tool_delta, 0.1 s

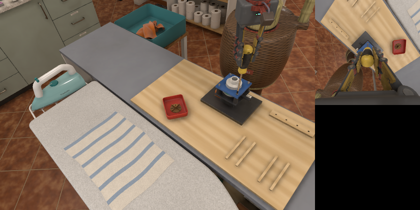R 224 454 573, 1 100 0, -100 1 -6, 31. Camera 747, -9 75 66, 99 12 0

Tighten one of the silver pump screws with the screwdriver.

R499498499500500438491
